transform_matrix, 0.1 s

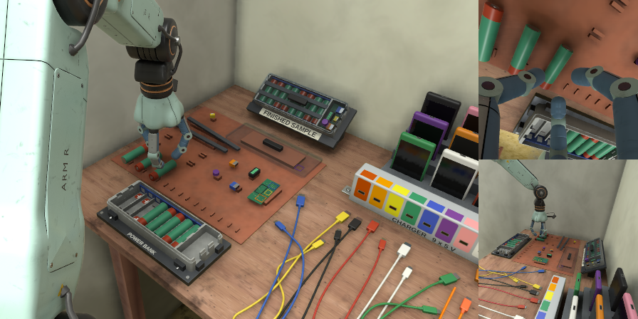R 469 -117 53, 0 0 -100, -73 -69 0, 32, tips 0 -24 146, 21 12 147, -20 12 146. Camera -254 -161 608, 78 -12 -62, -13 -99 4
matrix: 0.687 -0.727 0.001 0.469 -0.727 -0.687 -0.002 -0.117 0.002 0.001 -1.000 0.053; gripper: 0.032; thumb: 0.000 -0.024 0.146; index: 0.021 0.012 0.147; middle: -0.020 0.012 0.146

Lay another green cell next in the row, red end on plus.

matrix: 0.687 -0.727 0.001 0.469 -0.727 -0.687 -0.002 -0.117 0.003 0.001 -1.000 0.043; thumb: 0.000 -0.025 0.147
